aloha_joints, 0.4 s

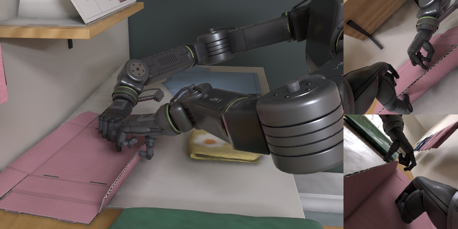R joints 71 13 -83 64 115 -41 -54, 571 107 13, 4 33 -94, 11 94 34, 0, tips 18 37 68, 15 37 103, 5 37 62, -8 34 56, -19 32 51. L joints 80 63 -101 128 10 -57 87, 525 189 48, 40 -6 -91, -91 12 -41, 28, tips 15 -11 90, 13 -67 92, 5 -37 63, -8 -34 56, -18 -33 50. Torso joints 618. Base. Camera 326 925 429, 13 -92 -37, -99 -14 -1
[1.397, 1.099, -1.768, 2.226, 0.176, -0.991, 1.518, 0.34, 0.015, -0.011, 0.090, 0.013, -0.067, 0.092, 0.005, -0.037, 0.063, -0.008, -0.034, 0.056, -0.018, -0.033, 0.050, 1.244, 0.228, -1.448, 1.119, 2.015, -0.713, -0.951, 0.00, 0.018, 0.037, 0.068, 0.015, 0.037, 0.103, 0.005, 0.037, 0.062, -0.008, 0.034, 0.056, -0.019, 0.032, 0.051, 0.618, 0.000, 0.000, 0.000]

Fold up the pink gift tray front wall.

[1.371, 1.114, -1.772, 2.249, 0.139, -0.999, 1.534, 0.34, 0.014, -0.011, 0.089, 0.013, -0.067, 0.092, 0.005, -0.037, 0.063, -0.008, -0.034, 0.056, -0.018, -0.033, 0.050, 1.235, 0.224, -1.453, 1.109, 2.012, -0.714, -0.959, 0.00, 0.018, 0.037, 0.068, 0.017, 0.029, 0.099, 0.005, 0.037, 0.062, -0.009, 0.034, 0.056, -0.019, 0.032, 0.051, 0.618, 0.000, 0.000, 0.000]
